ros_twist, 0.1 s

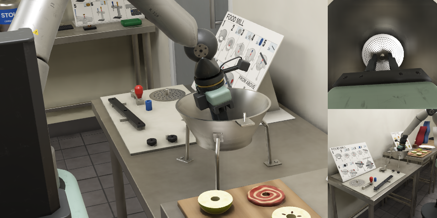R 181 -482 900, 0 -21 -98, -100 -1 0, 32. Base. Camera -955 -28 1434, 90 -24 -36, -29 -96 -7

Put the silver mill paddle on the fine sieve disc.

twist: {linear: {x: 0.019, y: 0.003, z: 0.189}, angular: {x: 0.00, y: 0.00, z: 0.00}}
gripper: {position: 0.032}
cmd_vel: {linear: {x: 0.000, y: 0.000}, angular: {z: 0.00}}
